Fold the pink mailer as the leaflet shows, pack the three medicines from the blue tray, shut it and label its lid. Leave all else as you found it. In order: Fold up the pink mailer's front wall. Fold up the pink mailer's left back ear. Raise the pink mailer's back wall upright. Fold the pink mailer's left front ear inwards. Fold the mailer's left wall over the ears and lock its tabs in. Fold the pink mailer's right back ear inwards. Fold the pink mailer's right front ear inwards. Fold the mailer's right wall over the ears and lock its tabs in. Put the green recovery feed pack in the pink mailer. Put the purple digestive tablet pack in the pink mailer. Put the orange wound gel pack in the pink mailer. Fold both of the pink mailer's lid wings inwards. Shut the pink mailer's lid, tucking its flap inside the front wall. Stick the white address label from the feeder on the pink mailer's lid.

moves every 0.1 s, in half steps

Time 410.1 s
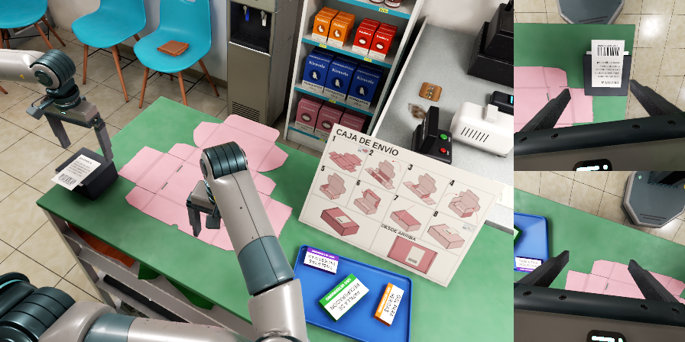C547 R491686365500600500405500532128e516647289 L392688436500600500405500532128e309634450

R496498499 L496498499
R496494499 L496496499
R496488499e499490502 L498490499e502492501
R498478499e499480502 L498478499e502482501
R498466499e499468502 L499466497e504470501
R499456497e499458502 L497456497e502462501
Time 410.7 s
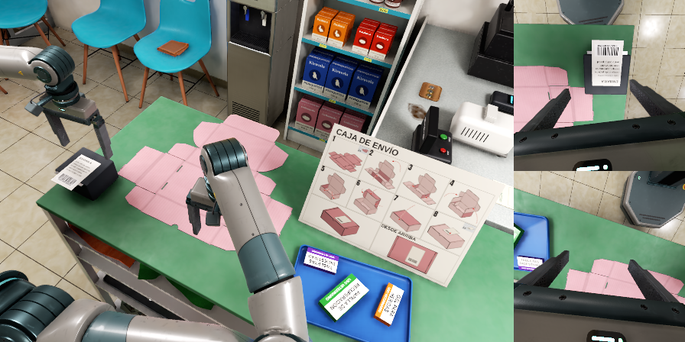C547 R491683365500600500405500532128e516644289 L392685436500600500405500532128e309631449

R497446497e499450502 L496448499e502454501
R496438499e499444504 L496438499e503448499
R496440499e500444504 L498440499e503448499
R498442499e500446504 L498442499e504448500
R498446499e501446503 L498448499e504450501
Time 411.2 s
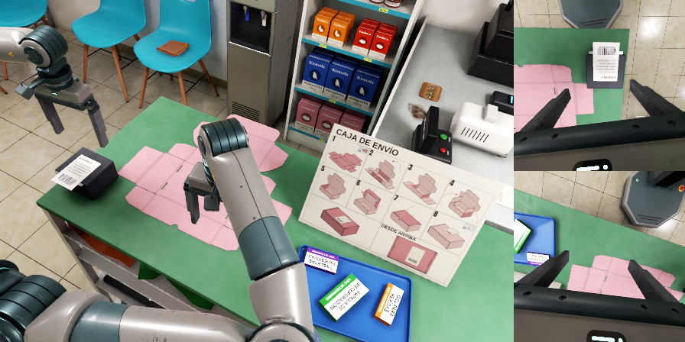C547 R491671365500600500405500532128e516633289 L392673436500600500405500532128e309619449

R498444499e499444502 L496444499e502448501
R496446499e499446502 L496448499e502450501
R496448499e499448502 L496450499e502452501
R496448499e499448502 L496448499e502452501
R498448499e499448502 L499448497e504454501
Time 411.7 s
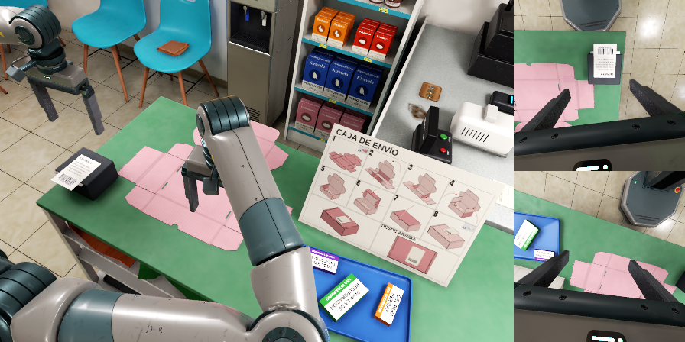C547 R491660365500600500405500532128e516621289 L392662436500600500405500532128e309608449

R498450499e501450503 L499450497e504454501
R496448499e501448503 L499448497e504452501
R496444499e499446502 L496446499e502448501
R496446499e499446502 L496446499e502450501
R497446497e499446502 L496446499e502450501
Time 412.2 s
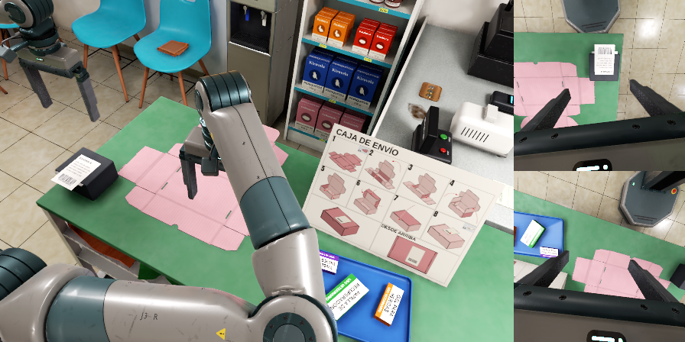C547 R491649365500600500405500532128e516610289 L392651436500600500405500532128e309597449

R497446497e499446502 L496446499e502450501
R496444499e499446502 L496446499e502450501
R496446499e501448503 L496448499e502452501
R496448499e501448503 L496448499e502452501
R498448499e501448503 L496448499e504450501
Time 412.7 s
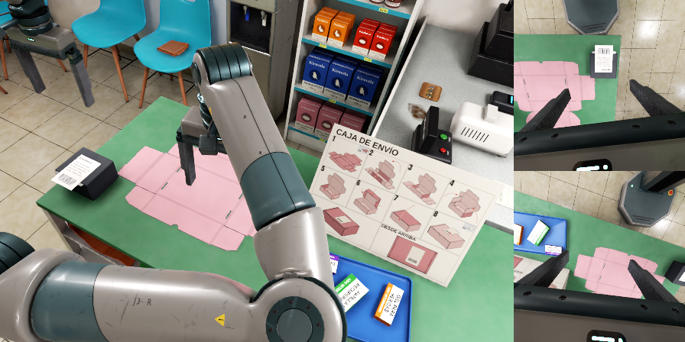C547 R491637365500600500405500532128e516599289 L392639436500600500405500532128e309585449

R498446499e499446502 L496446499e504448501
R496442499e499444502 L498444499e504448500
R496446499e499446502 L498448499e504452500
R496450499e499450502 L497450497e504454501
R496456499e502452501 L497456497e501456503
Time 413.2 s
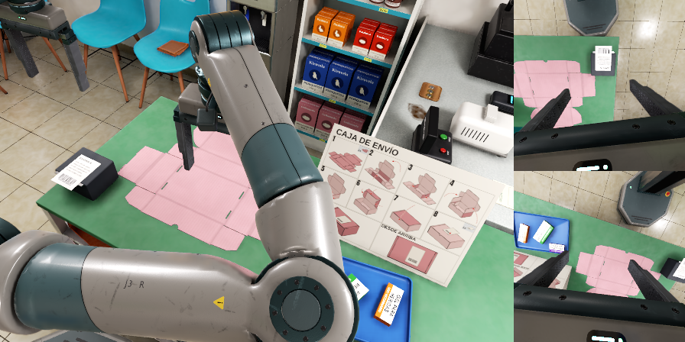C547 R491626365500600500405500532128e516587289 L392628436500600500405500532128e309574449

R496464499e502458501 L496464499e501462503
R497476497e500472500 L496478499e501476503
L496488499
hold
hold
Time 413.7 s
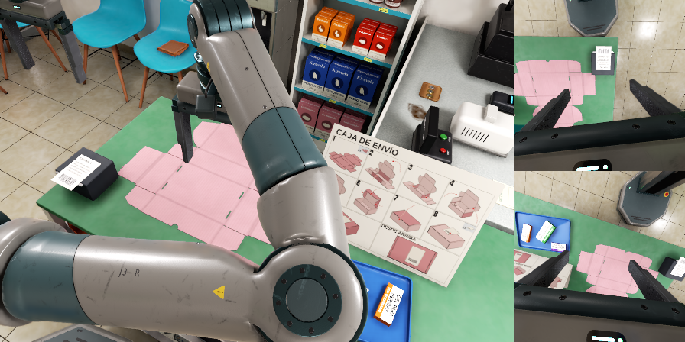C547 R492621365500600500405500532128e516582289 L392623436500600500405500532128e309569450

hold
hold
B500499495
R496496499 B499495483
B497490467
B495486453
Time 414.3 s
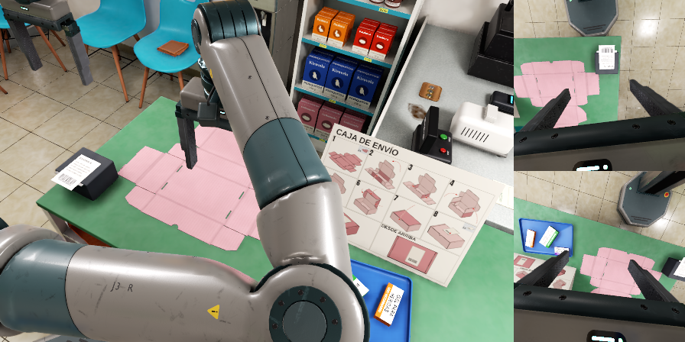C547 R495621358500600499407500537128e516582279 L399623433500600500407500537128e318569450

B495483441
B494481434
B493480431
B493481432
B495483438
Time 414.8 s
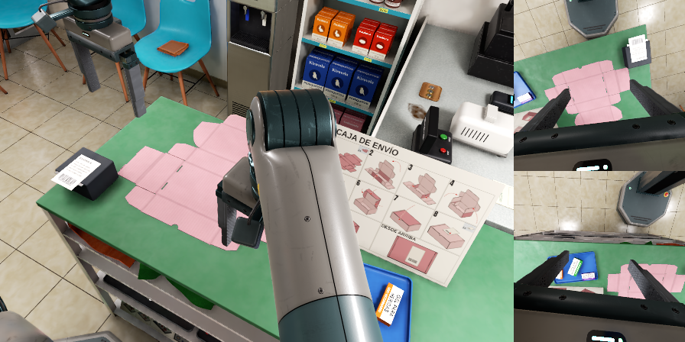C547 R511621314499600500419500558128e511582234 L435623410499600500419499558128e359569447

B496486448
B496489461
B498493476
hold
hold
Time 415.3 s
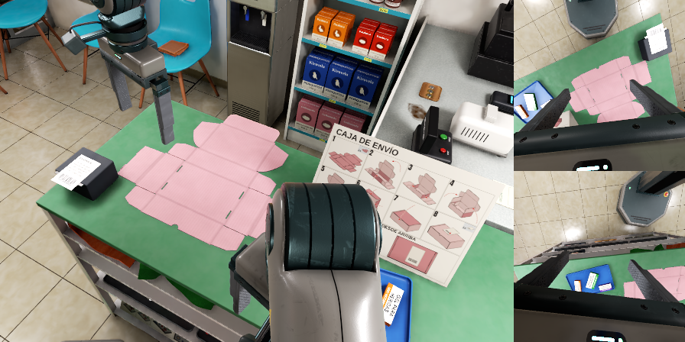C547 R514621290500600500427499568128e505582211 L451623395499600500427499568128e380569442

hold
hold
hold
hold
hold
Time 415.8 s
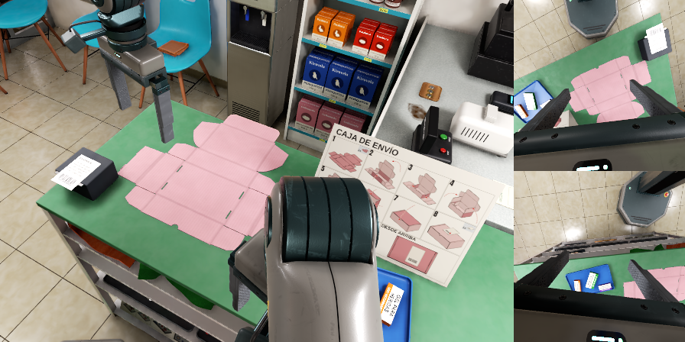C547 R513621291500600500426500568128e505582212 L451623396500600500427500568128e380569442

hold
hold
hold
hold
hold
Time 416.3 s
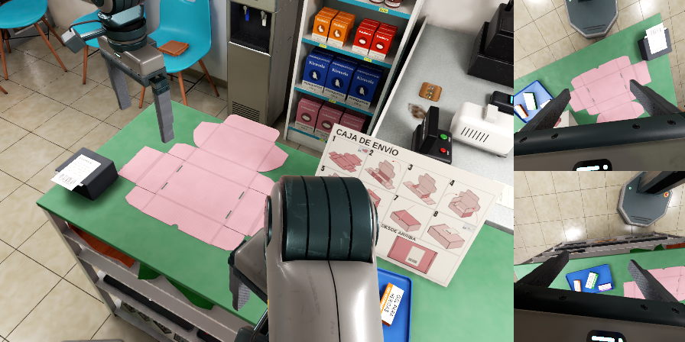C547 R513621291500600500426500568128e505582212 L450623396500600500426500568128e380569442

R485524544504498506460 L497518503500486500460
R472548590508496512460 L495540507501472498460
R462568627511496515460 L495558513501462498460
R460572637513496516460e531448581 L495562518501458498460
R460574637513496516460e534454590 L495560513499458497462
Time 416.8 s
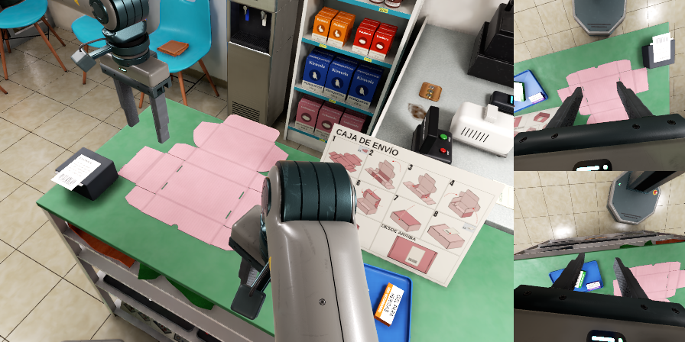C547 R509631309492600505425491566049e509575222 L450631398500600501415500552059e379572444

R459572632515496517460e533462597 L495558509500458496500
R459572632515494517462e536474606 L495556507501458496500
R459572632517494517500e536486613 L496558509501460498500
R460572635517496517500e533494618 L496558511501460498500
R460572637515496517500 L495560513499460497500
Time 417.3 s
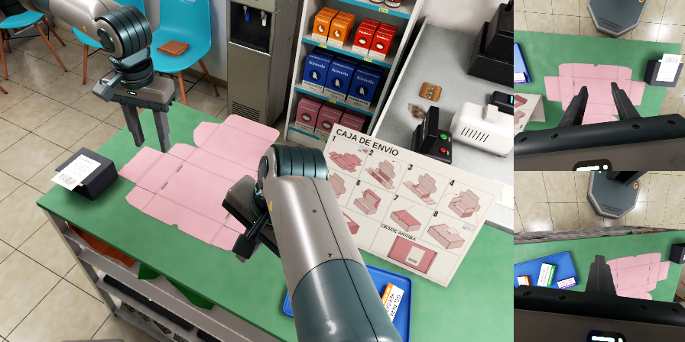C547 R501647338479597513425475561000e516568245 L450645400502600501403501523050e378578446

R460572637516496515500 L495560513500458496500
R460572637516496515500 L494560510501458498500
R460572635515496517500e524546625 L496558511501458498500
R460570635517496517500e518552625 L496558509501458498500
R460572635517496517500e512558623 L496558509501460496500
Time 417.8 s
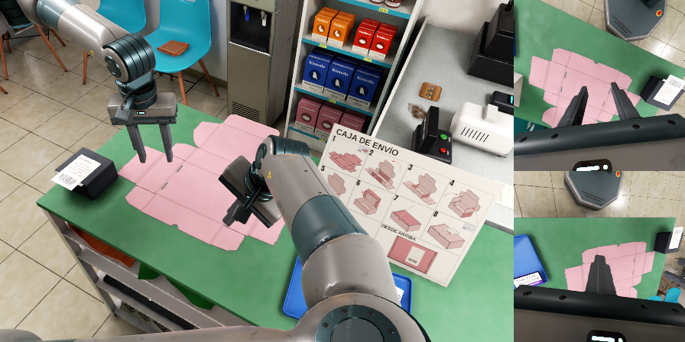C547 R493664367467592521427461556000e522574272 L450658403503600502400503491050e377585448

R460572635515496517500 L496558511501460496500
R460572635515496517500 L494558510501460498500
R460570635515496517500 L494560510499458497500
R460570635516496515500 L496560511499458497500e498534506
R461570633516496515500 L496560511499458497500e501532503
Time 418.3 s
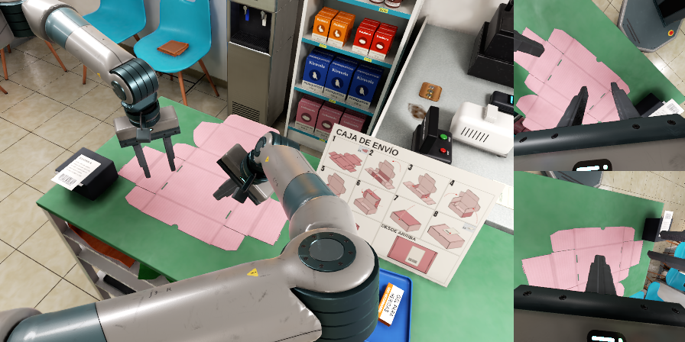C547 R485680396454584528431446548000e522591297 L449672405503600503408504461050e377592449

R460570635515496517500 L496558511501458496500
R461572633515498517500 L494558510501458496500
R462572631515498517500 L496558511501460496500
R466576622514498514500 L496558511501460498500
R473594592511498511500 L496560509501460498500
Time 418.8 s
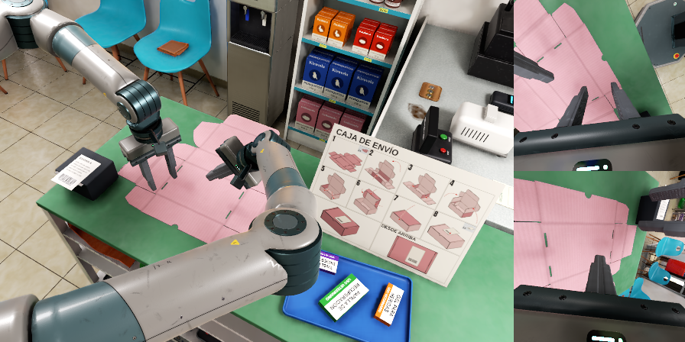C547 R477695425443575534437434540000e513615321 L449685408504600505425506434050e377600450

R481608561509500505500e436634561 L496558509501458498500
R491598529e449618532 L496558509501458498500
R496574509e461596513 L497558507501460496500
R500546500e473566504 L498564506501468498500
R499534497e476554508 L499570504501476498500
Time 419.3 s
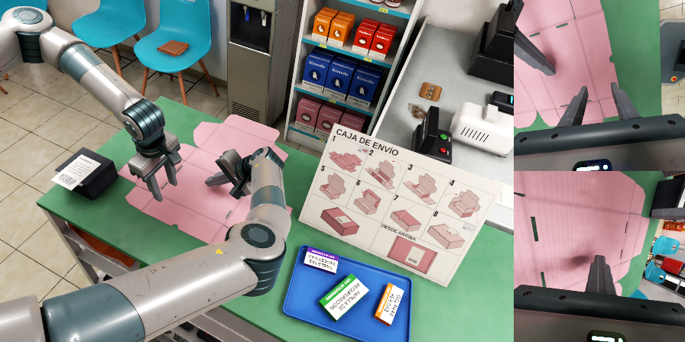C547 R475714433441572536439431538000e503637328 L449698410504600507448508415050e377609450

R498526499500500500500e474546507 L497578503501484498500
R498522499e476536508 L497578503501490498500
Re482524508 L497556501501494498500
R499512497
hold
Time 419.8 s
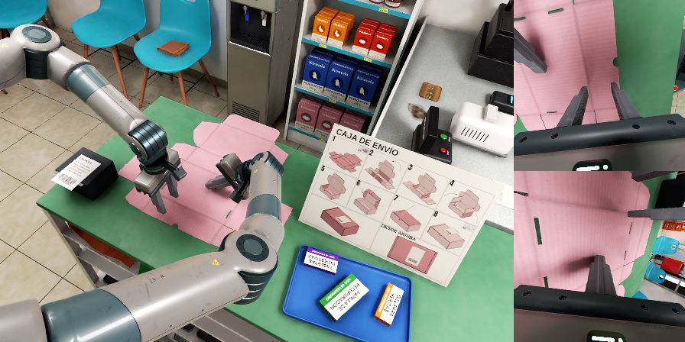C547 R475717433440571537439430537000e500643328 L448712411504600507455508411050e378618448

hold
hold
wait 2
L499496502
hold
hold
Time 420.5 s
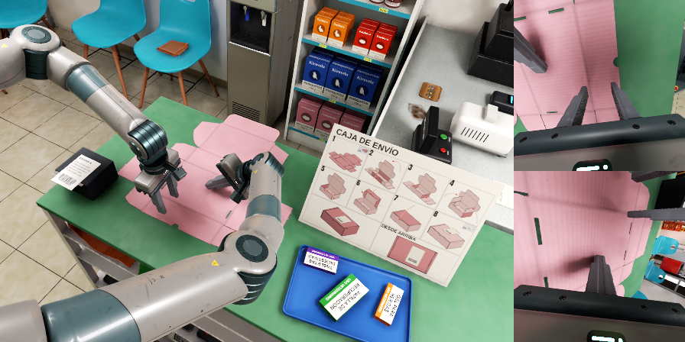C547 R475717433440571537439430537000e500644328 L449712411504600507455508411050e377618448

hold
R499514497 L498518499
R500518496 L497536501
L496544500
R498518493499502497500 L497534501500502500500
R497518486499506497500 L494520493500506500500
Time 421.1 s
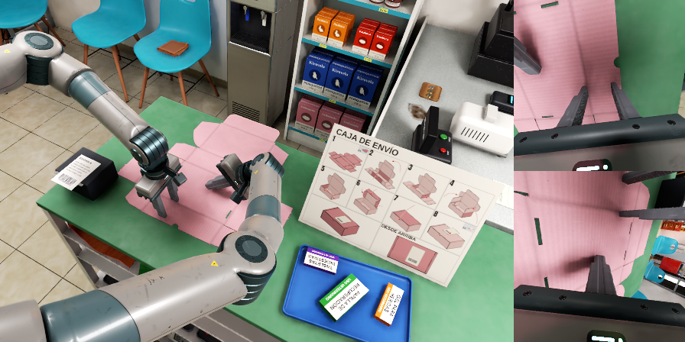C547 R475717433440571537440429537000e500644328 L448717411504600507455508411050e377621448

R495518474497510497500 L489514489500510500500
R494518461496514499500 L481514482500516500500
R491518451496518499500 L476516478502518501500
R490518443494520498500 L473516475502520501500
R487518439494520500500 L472516474502522501500
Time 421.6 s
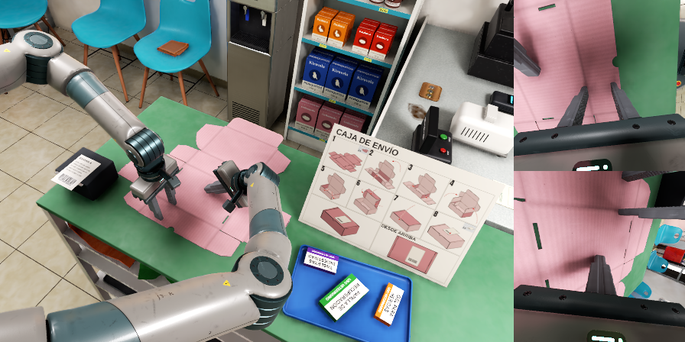C547 R475717428445571545444429543000e507644316 L446717408504600506446507416049e377621448

R487520439494520500500 L472516474502522501500
R488520444494518500500 L475516477503522499500
R488520448494516500500 L478514481503520499500
R487520452492514499500 L479516481503516499500
R488518459 L483516483503510499500e503502499
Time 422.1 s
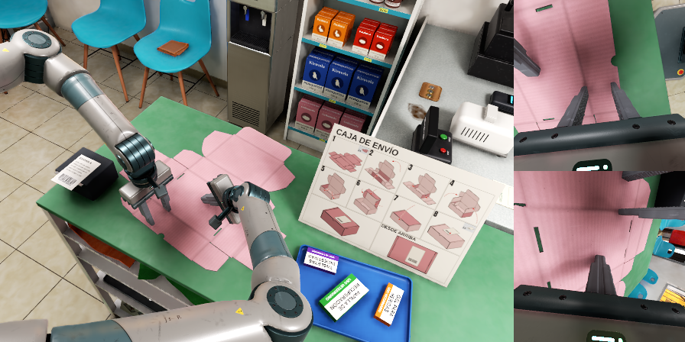C547 R473717419453570553451429550000e513642303 L442717404505600505434507425049e376621449

R488518465 L487512484e503502499
L492496493
L491478496
R493518484 L475472482
L460472461
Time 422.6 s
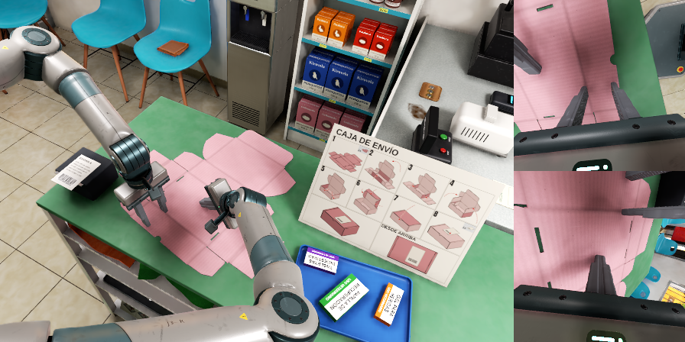C547 R473717416454571553452429552000e515640300 L440715401505600506433508426050e375619449

L461486461
L477494476
hold
hold
hold
hold
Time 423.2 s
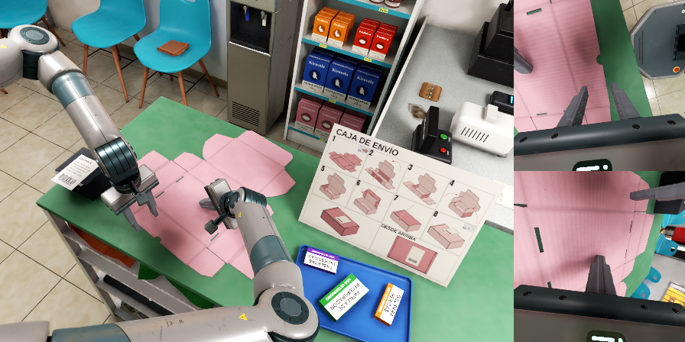C547 R473717415453571553452430552000e515640300 L435713397506600506433508426050e375619449

R495522490 L507510494500494500500
R496526488 L512520492500490500500
R496530488 L513526494500490500500
R497532486 L509522499
L503518503
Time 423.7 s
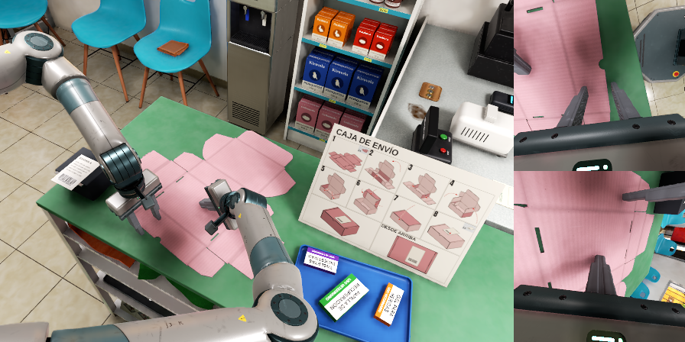C547 R473717415453570553452429551000e515641300 L437717396505600506437508423050e377622448

L504514506
L507508509
L511506515
L514506518
L517506522
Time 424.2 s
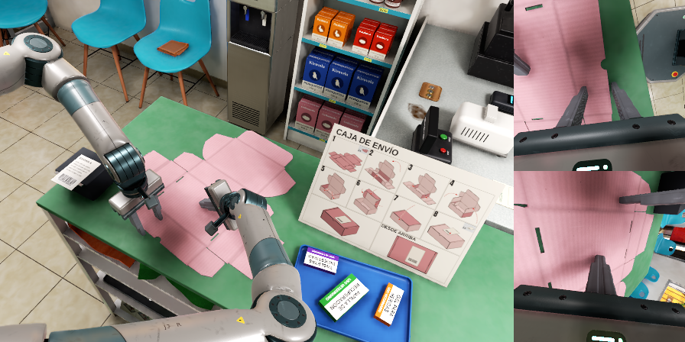C547 R473717415453570554452429551000e514642300 L437718396504600505437507423051e377623448

L513504516
L510500513
L508496512
L508492512
L508484512e504482501
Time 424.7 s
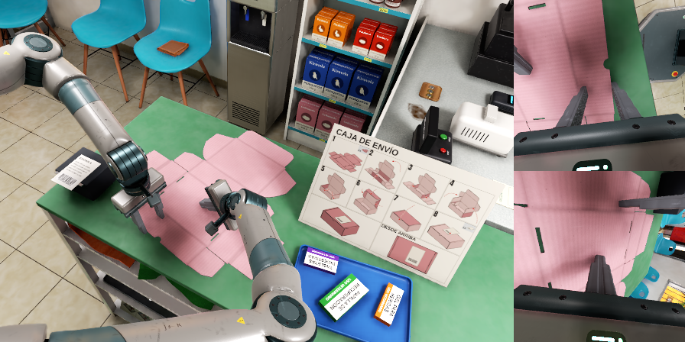C547 R473717415453570554452429551000e514642300 L438718398504600505437506423052e377622448

L510476513
L512468513
L513462516
L519454522
L525450529
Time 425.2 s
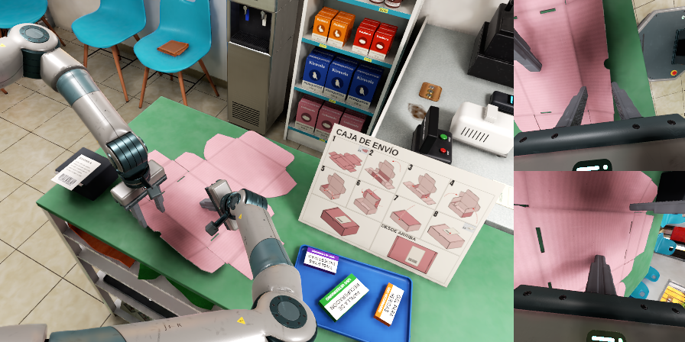C547 R473717415453570554452429551000e514641300 L440711400504600505436507423051e377617449

R492532486 L532450538
L530456538
L533462543
L538470547
L544484553
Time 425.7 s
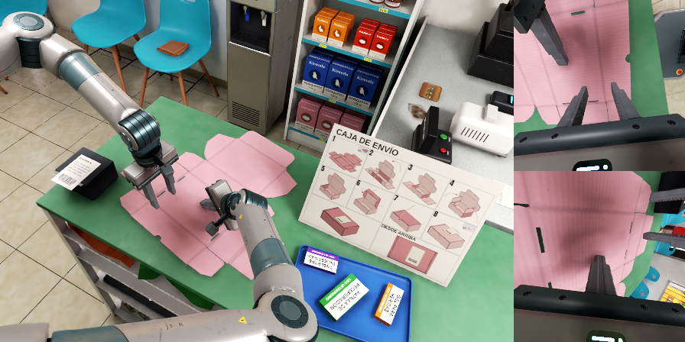C547 R473717415453570554452429551000e515641299 L448702409505600506437508423050e377611450

L545500556
R492532486494498500500 L544516553
L539528549
L532540540
L524546531e515528489
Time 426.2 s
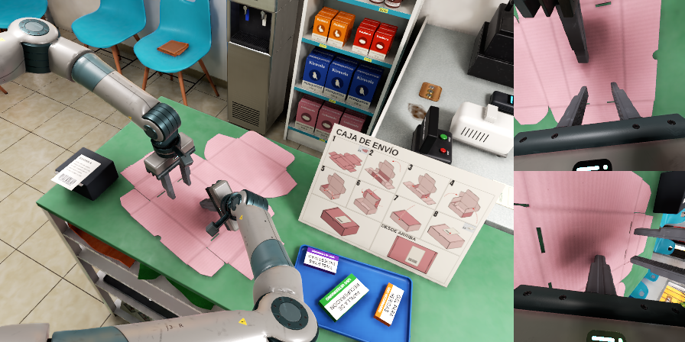C547 R473717415453570554453428551000e515642299 L457707420505600506437508423050e379613448

L516546519e513526490
L510540513e510524491
L504524506e507518494
L501512503e503508497
hold
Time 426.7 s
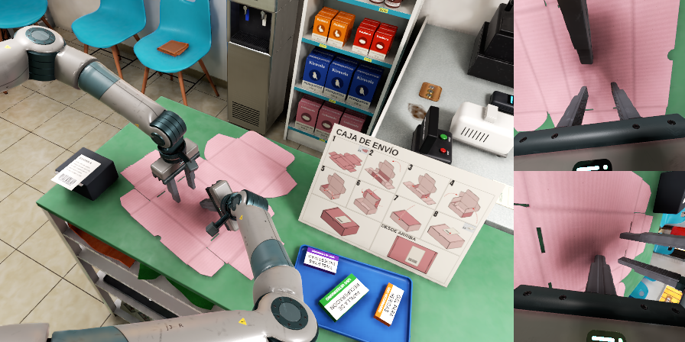C547 R473717415453569554453428551000e514642299 L458714422505600506437508423050e381617447

L496494499
L488468487
L477442472
L461432452
L450434440
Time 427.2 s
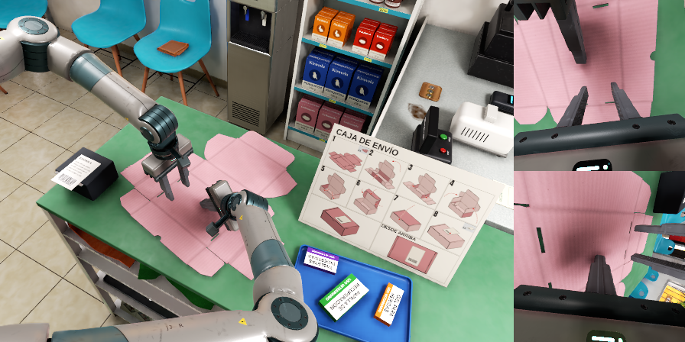C547 R473717415453569554453428551000e514642299 L454705416506600507437509423050e379613448

L450440442
L459442452
L473460470
hold
L495494496
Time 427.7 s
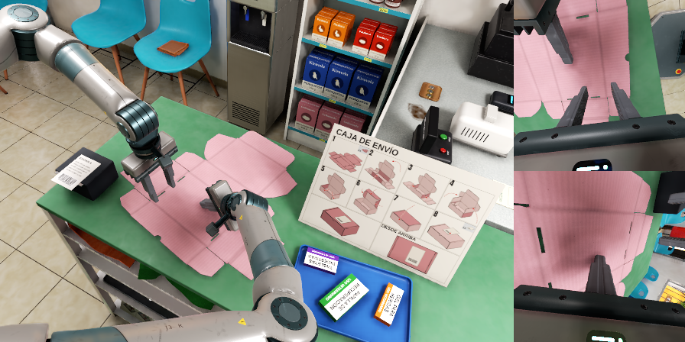C547 R473717415453569554452428551000e514642299 L447696408506600507437509423050e376607450

hold
hold
L487518472
L477536444500502500500
L468552423e525534486
L470554424
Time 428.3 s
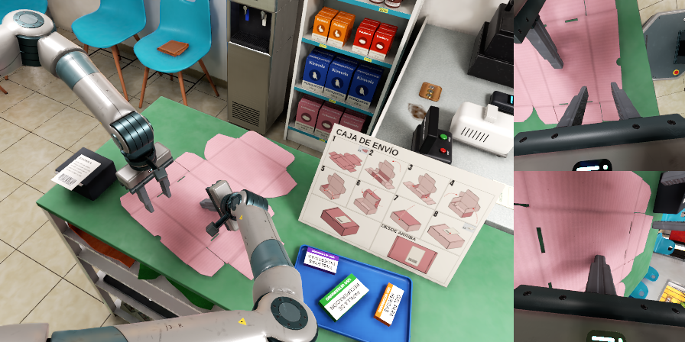C547 R473717415453570554453428551000e514642299 L444701401505600507436509423050e378610449

L475564439
L482572457497502501500
L491568479
L498552495
L504536501
